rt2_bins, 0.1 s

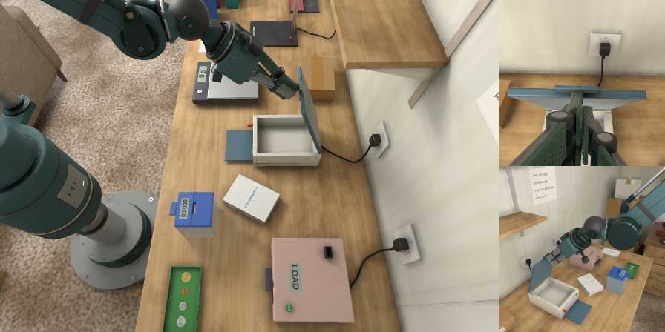R 855 144 1026, 72 0 -69, 0 -100 0, 0. Camera 775 -386 1581, -3 48 -88, 100 1 -3

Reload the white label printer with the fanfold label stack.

0 144 128 131 128 122 128 255
